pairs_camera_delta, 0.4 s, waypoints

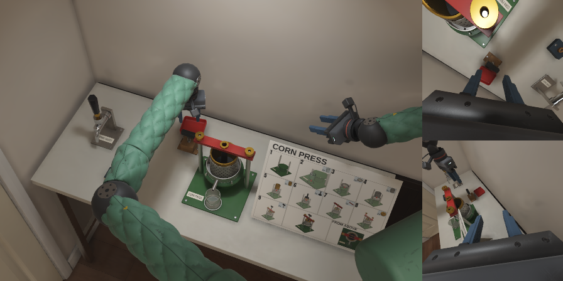R 336 -52 1672, -59 -14 79, 69 -59 41, 44. L -75 -76 1826, 1 57 82, -100 6 -3, 47. Base. Camera 2482, -1 -57 -82

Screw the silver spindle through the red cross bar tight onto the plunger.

R: position x=+0 y=+0 z=+0 | L: position x=-4 y=+8 z=+33 rotation rx=-0.2 ry=-24.8 rz=-35.3 | base forward=+0 left=+0 turn_left=+0.0
